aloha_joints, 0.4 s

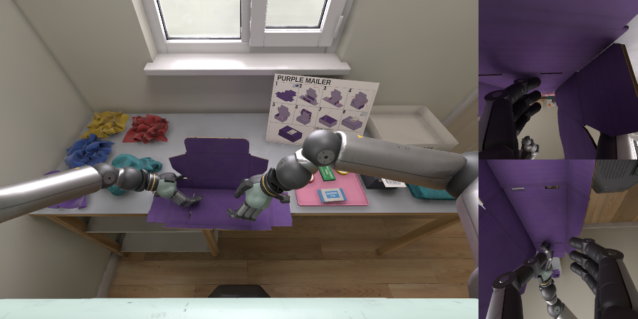R joints 66 41 -82 125 -59 -18 -18, 400 3 913, 9 53 -84, -100 2 -9, 35, tips 0 -27 145, 23 25 146, 0 25 146, -23 26 146. L joints 56 57 -94 88 -21 29 -59, 511 163 800, 14 -82 -56, 99 7 14, 54, tips 0 37 145, 23 -35 146, 0 -35 147, -23 -35 147. Torso joints 760. Base. Head 0 52. Camera 126 -1 1480, 62 0 -79, 0 -100 0
[0.976, 0.991, -1.647, 1.537, -0.374, 0.500, -1.031, 0.43, 0.000, 0.037, 0.145, 0.023, -0.035, 0.146, 0.000, -0.035, 0.147, -0.023, -0.035, 0.147, 1.145, 0.719, -1.433, 2.185, -1.034, -0.312, -0.316, 0.28, 0.000, -0.027, 0.145, 0.023, 0.025, 0.146, 0.000, 0.025, 0.146, -0.023, 0.026, 0.146, 0.760, 0.000, 0.000, 0.000, -0.001, 0.908]

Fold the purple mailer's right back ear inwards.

[0.950, 0.981, -1.656, 1.517, -0.343, 0.485, -1.062, 0.42, 0.000, 0.035, 0.145, 0.023, -0.043, 0.149, 0.000, -0.035, 0.147, -0.023, -0.035, 0.147, 1.018, 1.081, -1.314, 2.131, -0.755, 0.092, -0.676, 0.28, 0.000, -0.028, 0.145, 0.023, 0.025, 0.146, 0.000, 0.026, 0.146, -0.023, 0.025, 0.147, 0.759, 0.000, 0.000, 0.000, -0.003, 0.906]
